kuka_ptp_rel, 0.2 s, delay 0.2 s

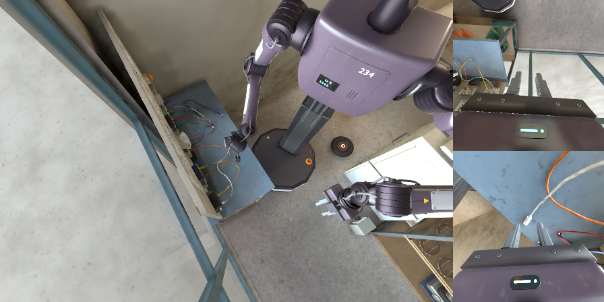R joints -11 21 -27 90 33 -100 130, 275 -290 45, -35 -34 -87, 70 -71 0, 35. L joints 63 66 -77 127 -70 -24 115, 407 198 284, 26 -14 -96, 48 88 0, 30. Torso joints 935. Base. Camera 632 -44 1125, -24 -21 -95, -56 83 -4

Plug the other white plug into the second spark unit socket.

R: PTP_REL {A1 -0.38, A2 0.03, A3 0.04, A4 -0.33, A5 -0.13, A6 1.06, A7 -0.33}
